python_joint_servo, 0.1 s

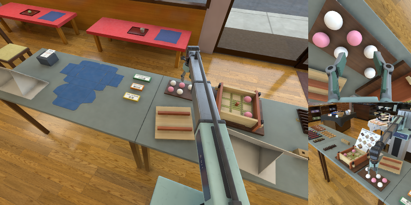R joints -16 86 206 205 0 -86 -28, 885 240 108, 0 -1 -100, 70 -72 0, 60. Torso joints 704. Base. Camera 25 195 886, 57 20 -79, 33 -94 0
arm.servo_j([-0.281, 1.504, 0.206, 0.205, -0.006, -1.507, -0.493])
arm.gripper.move(0.060)
torso.move(0.704)
base.move(0.000, 0.000, 0.000)

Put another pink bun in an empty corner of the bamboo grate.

arm.servo_j([-0.304, 1.466, 0.211, 0.210, -0.001, -1.467, -0.470])
